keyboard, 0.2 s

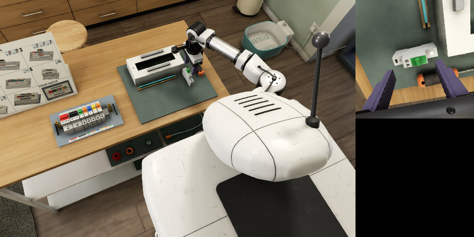R 135 1001 770, 0 100 0, -42 1 91, 62. Base. Camera 1118, 7 89 44, 100 -8 0

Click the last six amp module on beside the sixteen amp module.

> f5
